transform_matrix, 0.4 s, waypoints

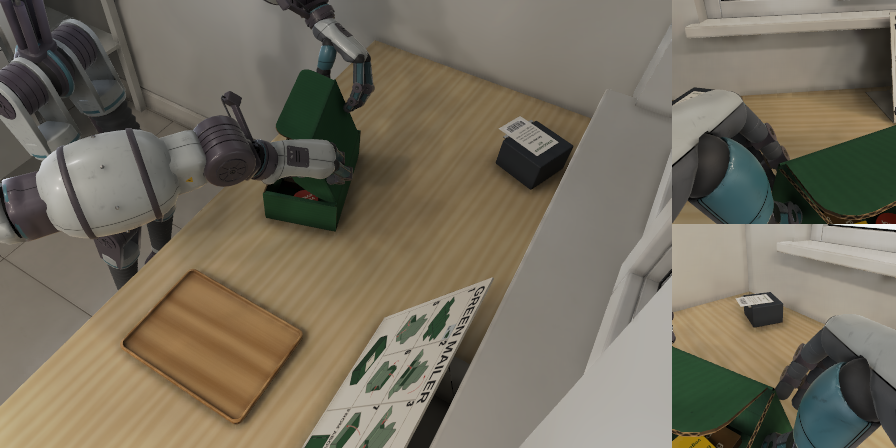R 637 -62 168, -9 50 -86, 93 36 11, 37, tips 22 29 153, 30 86 154, 6 86 154. L 596 151 166, 11 -50 -86, -99 -5 -10, 24, tips 20 -36 153, 30 -80 155, 6 -80 155. Base. Camera 945 -738 928, -23 59 -78, 92 39 2
right matrix: -0.361 0.928 -0.093 0.637 0.787 0.357 0.503 -0.062 0.499 0.109 -0.859 0.168; gripper: 0.037; thumb: 0.022 0.029 0.153; index: 0.030 0.086 0.154; middle: 0.006 0.086 0.154
left matrix: -0.011 -0.994 0.112 0.596 -0.867 -0.046 -0.497 0.151 0.499 -0.102 -0.861 0.166; gripper: 0.024; thumb: 0.020 -0.036 0.153; index: 0.030 -0.080 0.155; middle: 0.006 -0.080 0.155
base: 0.000 0.000 0.000

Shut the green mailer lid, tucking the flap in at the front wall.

right matrix: -0.358 0.933 -0.034 0.615 0.793 0.323 0.516 -0.060 0.492 0.158 -0.856 0.158; gripper: 0.036; thumb: 0.024 0.031 0.153; index: 0.030 0.087 0.154
left matrix: -0.061 -0.988 0.140 0.581 -0.866 -0.018 -0.500 0.150 0.497 -0.151 -0.854 0.156; gripper: 0.025; thumb: 0.020 -0.035 0.153; middle: 0.006 -0.081 0.155
base: 0.000 0.000 0.001
